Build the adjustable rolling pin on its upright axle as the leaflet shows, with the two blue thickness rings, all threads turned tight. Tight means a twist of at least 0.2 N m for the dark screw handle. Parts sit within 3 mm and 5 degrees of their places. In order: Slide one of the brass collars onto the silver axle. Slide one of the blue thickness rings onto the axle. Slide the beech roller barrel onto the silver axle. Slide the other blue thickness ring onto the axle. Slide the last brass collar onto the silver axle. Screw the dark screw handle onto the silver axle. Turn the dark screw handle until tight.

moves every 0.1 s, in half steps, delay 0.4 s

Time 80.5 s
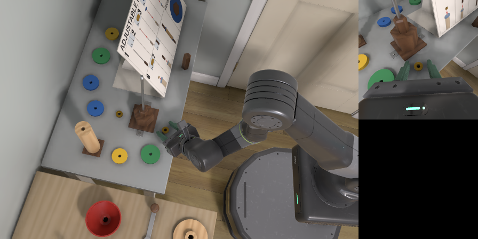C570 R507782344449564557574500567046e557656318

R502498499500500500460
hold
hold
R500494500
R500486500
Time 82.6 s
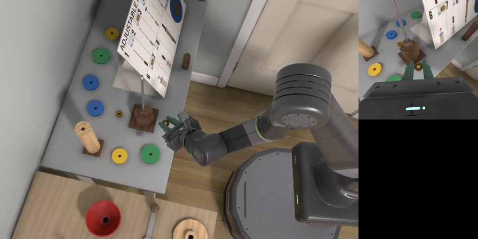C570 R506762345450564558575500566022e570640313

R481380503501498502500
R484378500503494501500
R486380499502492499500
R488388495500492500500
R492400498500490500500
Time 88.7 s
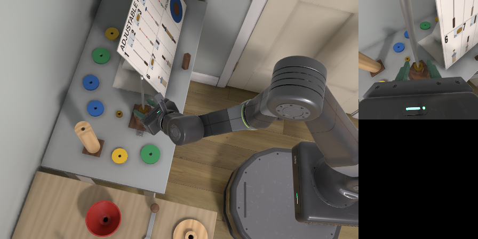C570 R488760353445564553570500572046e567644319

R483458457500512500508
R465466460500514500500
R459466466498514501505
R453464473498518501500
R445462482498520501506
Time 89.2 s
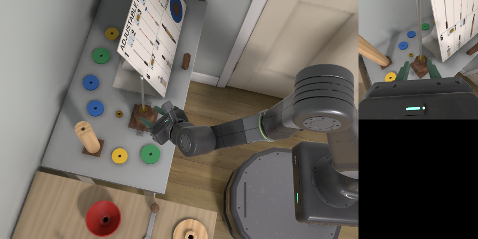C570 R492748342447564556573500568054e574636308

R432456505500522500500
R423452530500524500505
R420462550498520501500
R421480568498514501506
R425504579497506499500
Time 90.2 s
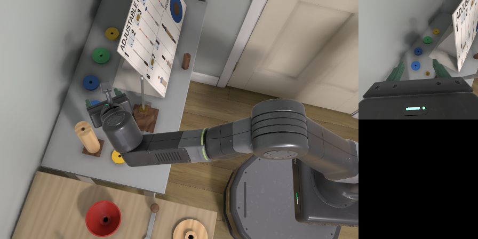C570 R455736355465567565589502546076e556655303

R473576567500488500500
R481574558500488500500
R489564547500492500500
R493554533500494500500
R496540518
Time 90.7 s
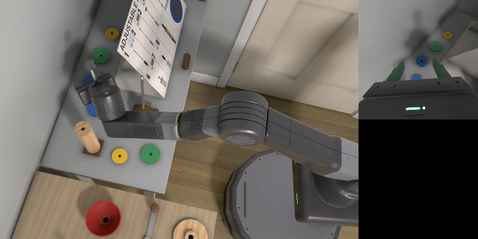C570 R443755375459569560583500556076e546676316

R499528510
R500514504
hold
R502498499
hold
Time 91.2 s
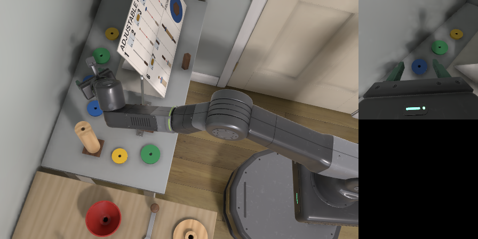C570 R440770384457570557580500560076e543689322

hold
R499518503
R497536506
R495542507
R495536507
R498530505
R499520503
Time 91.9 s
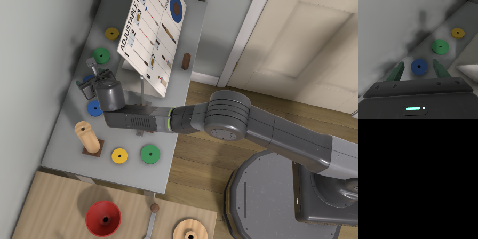C570 R440773384457570557580500560076e542694322

R498512501
R500506500
R502502499
hold
R502498499500500500460
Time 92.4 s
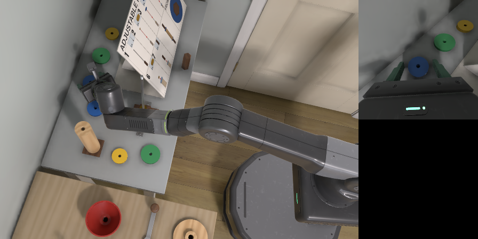C570 R438782386457569557580500560076e541702323

R502498499500500500460
R502498499500500500460
hold
R502496499500500500460
R502496499500500500490
R502496499500500500490
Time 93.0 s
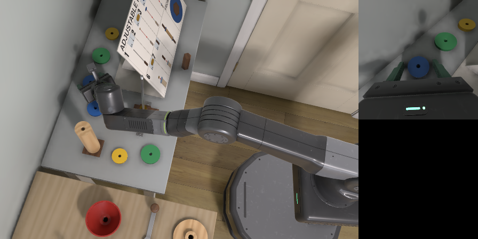C570 R438783386457570557580500560066e541703323

R504492498500500500490
R504486498
R502472499
R502460499
R502450499
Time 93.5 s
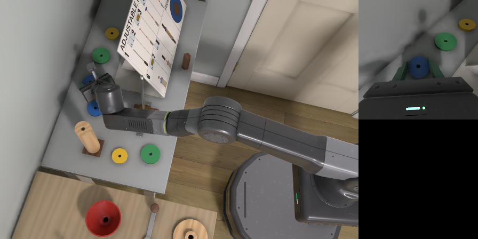C570 R438782386457570557580500560056e541702323

R504450498
R502466499
hold
R501498497
hold
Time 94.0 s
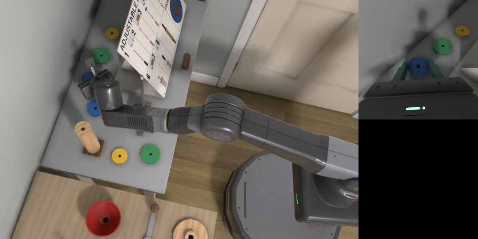C570 R438773386457570557580500560056e542694323

R504492498
R502476495
R502456487500498500500
R506436469500496500500
R512420455500494500500
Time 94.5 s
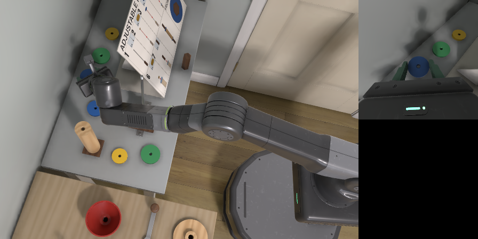C570 R438771386457570557580500560056e542693323

R517404443500492500500
R522396440500490500500
R526390452500492500500
R529386466500494500500
R535384476499494498500
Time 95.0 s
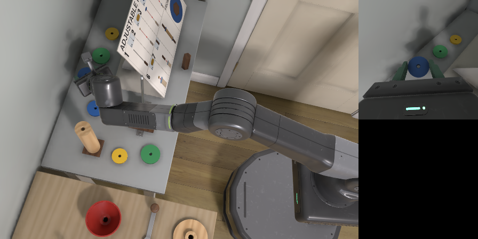C570 R440752377454569555577500564056e547675318

R543384483
R557392483
R573402479500504500500
R588414473
R595426469500504500500
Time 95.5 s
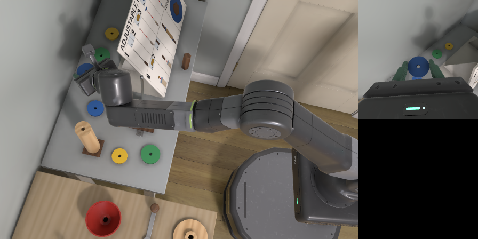C570 R448724368451570552573500569056e560650312

R596442466500506500500
R590456465
R580474468
R568492475
R543512483
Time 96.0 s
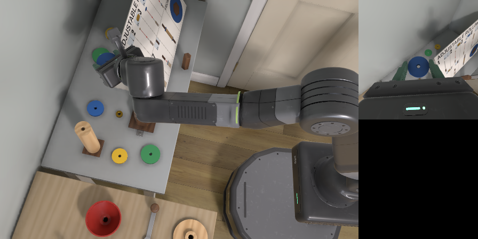C570 R470700362452569554575500567056e583628306

R522522490
R510516497
hold
hold
hold
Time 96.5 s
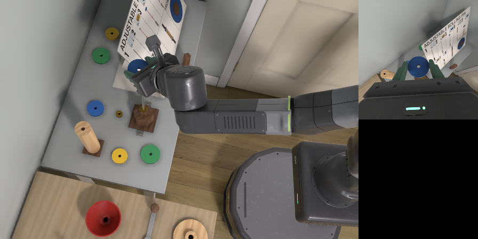C570 R487697355453569554575500566056e596620304

R502504499
R502512499
R502514499
R502510499
R502510499
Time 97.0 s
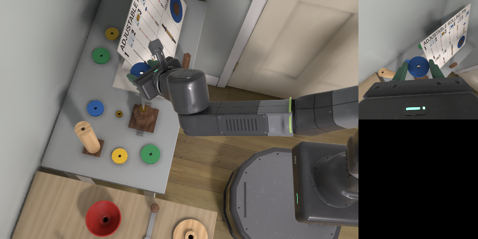C570 R487700355453570554576500566056e596620304

R502516499
R502530499
R502544499
R503560501
R503574501
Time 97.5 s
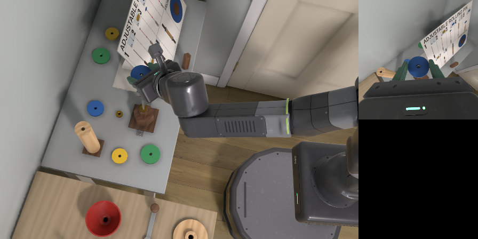C570 R487703354453570554576500566056e594621304

R502584499
R502586499
R502588499
R504588498
R504582498
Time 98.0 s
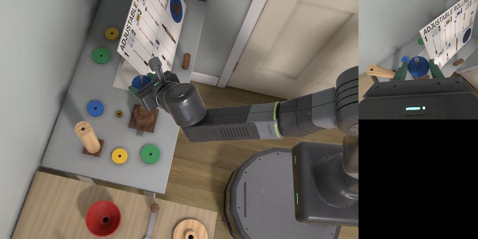C570 R487722355453570554576500565056e586626306

R502574499
R502564499
R502556499
R503546501
R503536501
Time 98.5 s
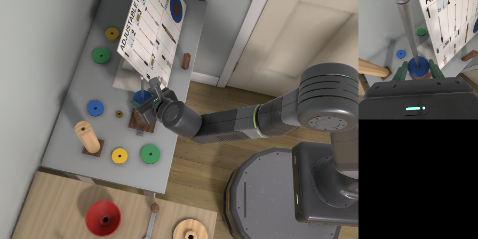C570 R487745354453569554576500565056e574636312

R502524499
R502516499
R502506499
R502500499
hold
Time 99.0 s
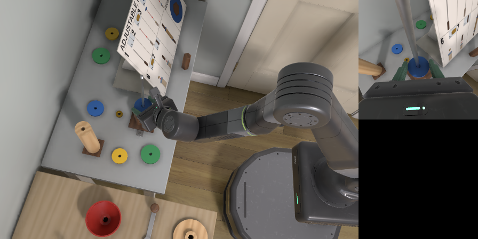C570 R487757354453570554576500566056e567643315

hold
R502498499500500500524
hold
hold
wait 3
R508492493
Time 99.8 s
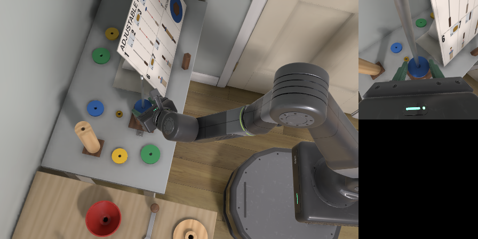C570 R487758354453570554576500566058e567643315

R519480481
R527462462
R535450447
R511446433504492503496
R463452420506482506500
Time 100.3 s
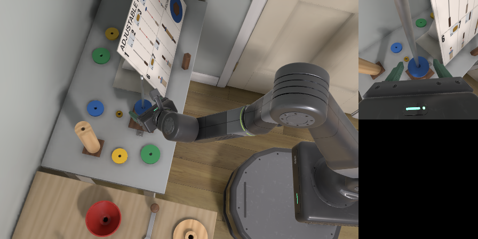C570 R488757353453570554576500566080e569641314

R423458421506476506493
R403460430506470506500
R398460442507470508500
R400462450505472509500
R410472460505476509500
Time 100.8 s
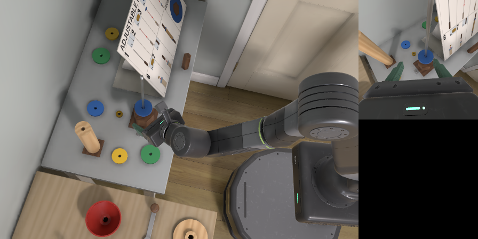C570 R487745336446567551569500572080e574635303

R425488475504482507500
R444504489503490505500
R464516501
R482516505499498503500
R493506504
